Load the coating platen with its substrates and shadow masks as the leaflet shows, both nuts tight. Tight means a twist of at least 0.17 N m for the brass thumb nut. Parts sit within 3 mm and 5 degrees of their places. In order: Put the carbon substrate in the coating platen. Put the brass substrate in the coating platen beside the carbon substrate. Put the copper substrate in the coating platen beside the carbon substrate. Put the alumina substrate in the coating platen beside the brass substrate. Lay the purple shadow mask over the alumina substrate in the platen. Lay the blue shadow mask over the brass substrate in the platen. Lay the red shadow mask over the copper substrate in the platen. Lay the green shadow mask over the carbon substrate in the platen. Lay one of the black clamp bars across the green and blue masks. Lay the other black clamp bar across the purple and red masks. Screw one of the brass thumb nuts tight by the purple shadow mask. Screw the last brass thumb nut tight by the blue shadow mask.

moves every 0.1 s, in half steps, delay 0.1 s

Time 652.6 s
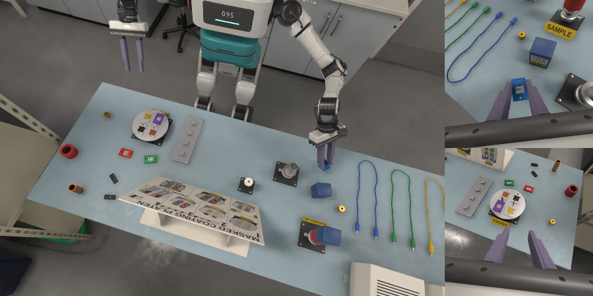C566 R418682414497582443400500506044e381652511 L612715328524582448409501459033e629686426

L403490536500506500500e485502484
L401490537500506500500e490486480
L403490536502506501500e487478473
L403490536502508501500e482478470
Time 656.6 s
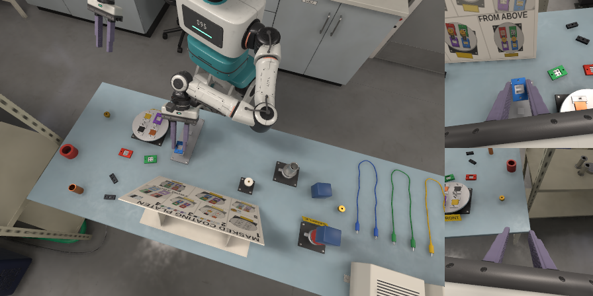C566 R381682442473582450412500548044e389653546 L464707341490582443402500518033e541665351

L441482561500506500500e430438508
L435480566500506500500e423434518
L433480568502506501500e425434525
L433482568502506501500e427434533
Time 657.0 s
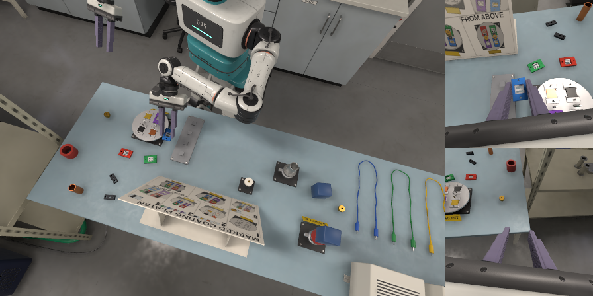C566 R381681442473582450412500548044e389652546 L451703354488582443402500522033e526652354

L435480566502506501500e427448539
L436478567500506500500e428470542
L436482567500506500500e433474545
L439492564502506501500e436470550
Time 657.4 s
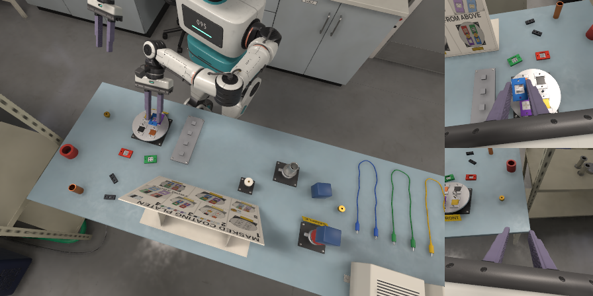C566 R381682442473582450412500548044e389652546 L436699369486582444403501526033e509641362

L444504556e445486544
L462524539
L480544520500502500500
L493544507
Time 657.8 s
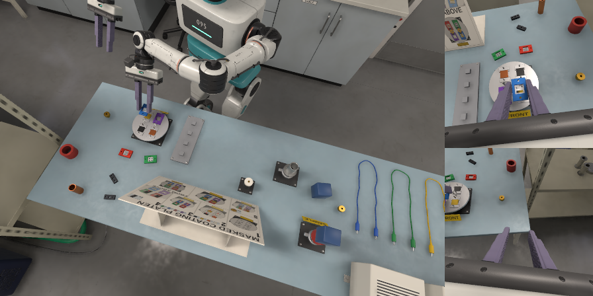C566 R381682443473582450412500548044e389652546 L426702379485582445404500528033e497638371

L496536502
L500520500
hold
hold
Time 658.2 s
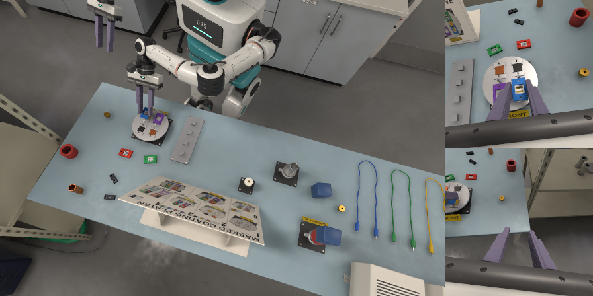C566 R381682442473582450412500548044e389652546 L426708380484582445404500528033e495643372

hold
L500506500
L499512502
L499516502
L500518500
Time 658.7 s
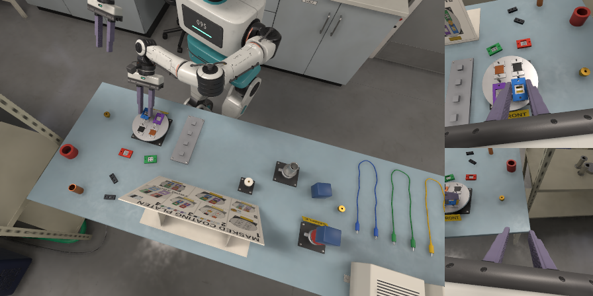C566 R381682442473582450412500548044e389652546 L425710380484582445404500528033e495643372

L500518500
L500516500500502500500
hold
L500502500
